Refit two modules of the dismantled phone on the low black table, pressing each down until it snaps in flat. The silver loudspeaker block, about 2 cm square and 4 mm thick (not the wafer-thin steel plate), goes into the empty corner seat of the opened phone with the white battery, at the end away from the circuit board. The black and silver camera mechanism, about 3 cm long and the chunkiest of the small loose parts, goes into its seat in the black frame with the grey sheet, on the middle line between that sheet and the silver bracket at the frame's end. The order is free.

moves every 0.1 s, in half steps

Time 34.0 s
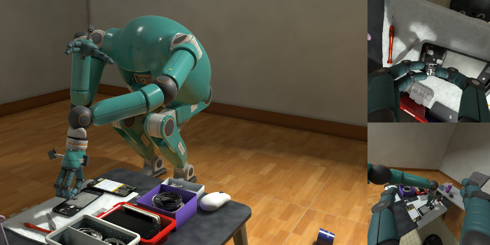C518 R419549595532511406412467466126t500425646i512574647m488574647e390616664 L415642513485596476526527593015t500520630i512484630m488491631e483575574

L491510497500526487500
L491508497501522489500
L493506498500514494500
L496504499501510496500
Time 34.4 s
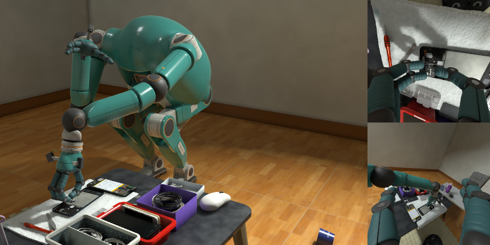C518 R419549595532511406412467466126t500425646i512574647m488574647e390616664 L414644513489597478541525588015t500519630i512484631m488490631e475574576

hold
hold
hold
L502506499
L504514499501500497500
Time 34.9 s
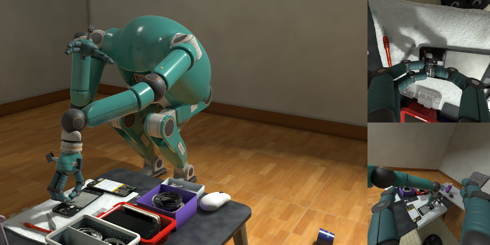C518 R419549595532511406412467466126t500425646i512574647m488574647e390616664 L414644513489597478542524587015t500519630i512484631m488490631e473574576

L501518497503500497500
L501518497504500499500
L502516499
L502514499501500497500
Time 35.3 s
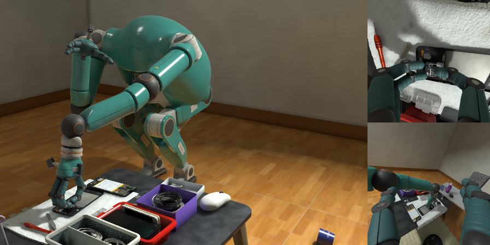C518 R419549595532511406412467466126t500425646i512574647m488574647e390616664 L414648512490598481543522588015t500519630i512484631m488490631e468574579

L500510500
L498506501500500500500
hold
L500502500
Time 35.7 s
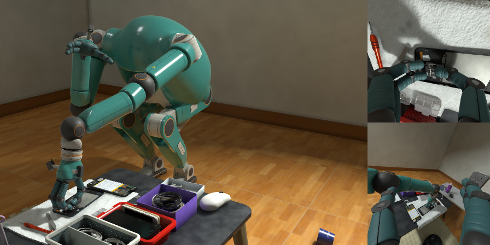C518 R419549595532511406412466466126t500425646i512574647m488574647e390616664 L414650512491598481543521588015t500519630i512484631m488490631e464574581

hold
hold
L501502502
hold
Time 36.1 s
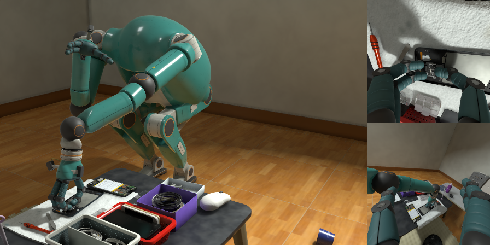C518 R419549595532511406412467466126t500425646i512574647m488574647e390616664 L414650513491598481543521588015t500519630i512484631m488490631e465574581

hold
hold
Lt500499499m500502499
Lt500501500i500501500m500501500
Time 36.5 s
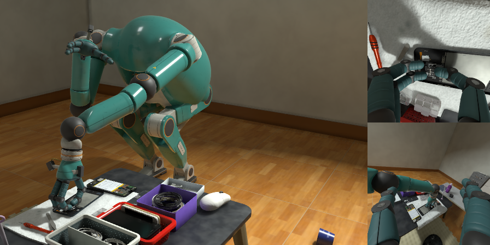C518 R419549595532511406412467466126t500425646i512574647m488574647e390616664 L414650513491598481543521588015t500519629i512483631m488490632e465575580

Lt500502500i500498500m500498500
Lt500503500i500497500m500497500
Lt500504500i500495500m500495500
Lt500502500i500497499m500490499
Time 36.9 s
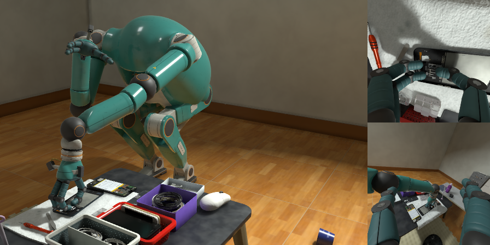C518 R419549595532511406412467466126t500425646i512574647m488574647e390616664 L414650513491598481543521588021t500522629i512481631m488487632e465575580

Lm500492499
Lt500499500
hold
hold
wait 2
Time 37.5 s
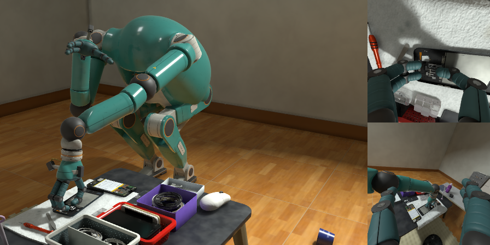C518 R419549595532511406412467466126t500425646i512574647m488574647e390616664 L414650513491598481543521588025t500522629i512479630m488479631e465575580

L500492500
L500486500500498500500
L501490497501494502500
L501496497499492504500
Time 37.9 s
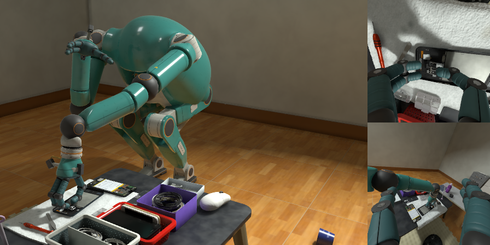C518 R419549595532511406412467466126t500425646i512574647m488574647e390616664 L415648512491598481541521589025t500522629i512479630m488479631e467574579

L501498496500488506500
L502500493503484508500
L500498494501482510500
L502498493501478510500
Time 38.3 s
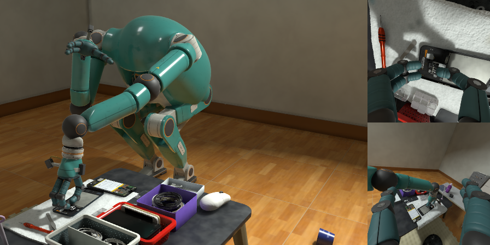C518 R419549595532511406412467466126t500425646i512574647m488574647e390616664 L415648511487597480529523593025t500522629i512479630m488479631e470575578

L503500491501476510500
L501498489502474512500
L504498488502474512500
L503498491501474510500
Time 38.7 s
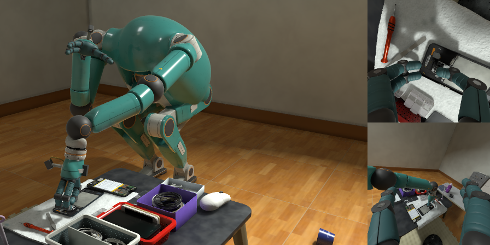C518 R419549595532511406412467466126t500425646i512574647m488574647e390616664 L415647509483596479509523597025t500522629i512479630m488479631e472575577

L502500493501478510500
L502500493501480510500
L502500493501482508500
L500498494500486506500
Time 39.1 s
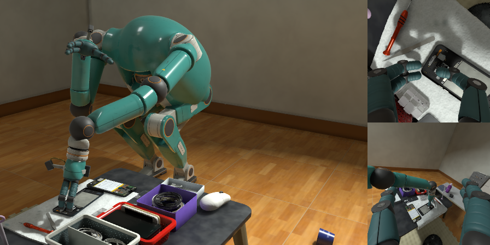C518 R419549595532511406412467466126t500425646i512574647m488574647e390616664 L415647507480595477491522597025t500522629i512479630m488479631e475576576

L501498496499488504500
L501500496501490504500
L501504497
L500506500
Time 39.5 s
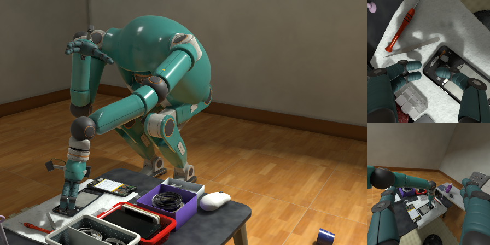C518 R419549595532511406412467466126t500425646i512574647m488574647e390616664 L416647506479595476484521596025t500522629i512479630m488479631e475576576

L500508500
L498506501
L498504501
hold
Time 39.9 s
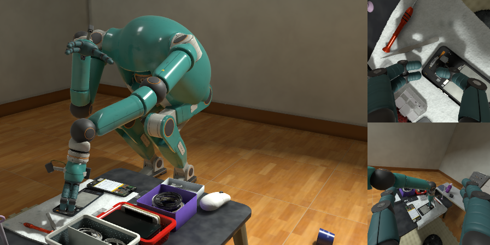C518 R419549595532511406412467466126t500425646i512574647m488574647e390616664 L415649506479595476484521597025t500522629i512479630m488479631e474576577

L502502499
hold
hold
hold
Lt500500501
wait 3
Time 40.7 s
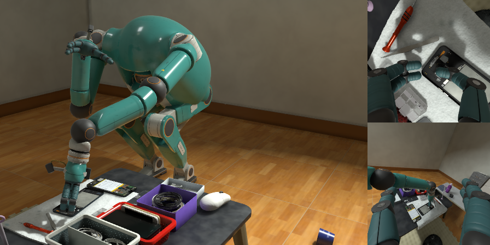C518 R419549595532511406412467466126t500425646i512574647m488574647e390616664 L416649506479595476484521597025t500521630i512479630m488479631e474576577

L500504500498498501500
L500506500
L502508499500500500500
Lt500501501
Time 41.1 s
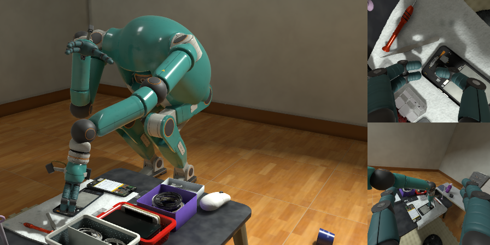C518 R419549596532511406412466466126t500425646i512574647m488574647e390616664 L416649506479595476484521596025t500521629i512479630m488479631e474577577

L500508500
hold
hold
L502504499t500502501
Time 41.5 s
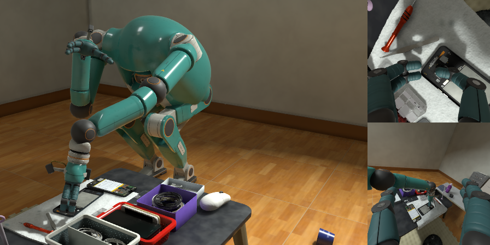C518 R419549596532511406412466466126t500425646i512574647m488574647e390616664 L416649506479595476484521596025t500521629i512479630m488479631e474577577

L502500499
L502498499
L500494500
L501486502t500501501
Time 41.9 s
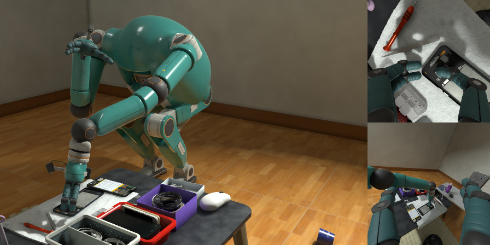C518 R419549595532511406412467466126t500425646i512574647m488574647e390616664 L416648506479595476484521596026t500523630i512479630m488479631e475577577

L501480504t500499500
L503486503
hold
hold
L500500500
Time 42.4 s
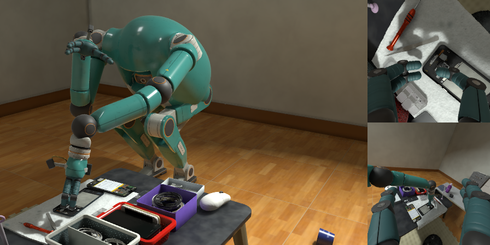C518 R419549595532511406412467466126t500425646i512574647m488574647e390616664 L416646507479595476484521596025t500522630i512479630m488479631e478576575

L498498501t500504500i500496500m500496500
L501484504t500512501i500487502m500487502
L504468507498500501500t500515506i500486507m500485507
L511460513493500504500t500512507i500489507
